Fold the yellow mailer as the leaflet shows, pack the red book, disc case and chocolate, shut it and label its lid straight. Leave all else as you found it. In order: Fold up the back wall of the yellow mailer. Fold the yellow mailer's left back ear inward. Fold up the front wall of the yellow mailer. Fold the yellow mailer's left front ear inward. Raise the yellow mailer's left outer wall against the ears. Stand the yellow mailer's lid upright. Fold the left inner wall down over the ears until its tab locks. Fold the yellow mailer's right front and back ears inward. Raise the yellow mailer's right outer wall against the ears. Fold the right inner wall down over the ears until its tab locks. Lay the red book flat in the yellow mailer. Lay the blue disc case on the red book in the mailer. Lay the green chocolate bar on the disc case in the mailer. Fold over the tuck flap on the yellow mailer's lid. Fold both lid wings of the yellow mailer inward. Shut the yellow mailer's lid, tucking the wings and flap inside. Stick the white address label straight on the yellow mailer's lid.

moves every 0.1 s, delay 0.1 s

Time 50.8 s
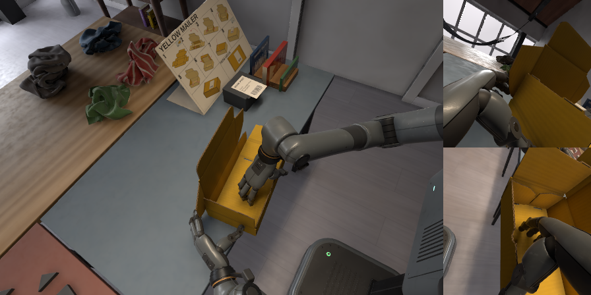C556 R515691335527596511419528449096t520476617i530617616m506619616r481613617e604663363 L480676308529534589590522463096t516517619i530387619m506393624r482394621e565672211

L502490503491495487500e500500503
L502490503491494487500e498500503
L502491504492491490500t502500500e502502506
L503494507492487494500e508502508
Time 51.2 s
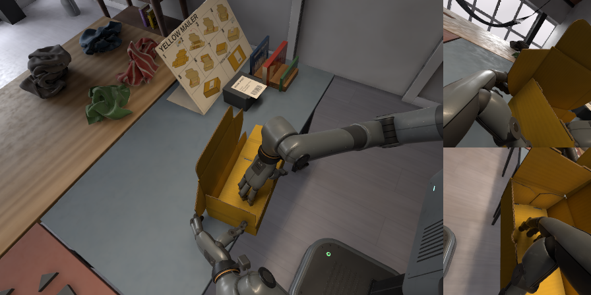C556 R515691335527596511419528449096t520476617i530617616m506618616r481613617e604663363 L481672308530540587595498468096t515518619i530387619m506392624r482394621e565672212

L503496508491486498500e511502509
L503497508491486501500e512502511
L502499509491485503500e512502512
L502501509491485504500e510502512
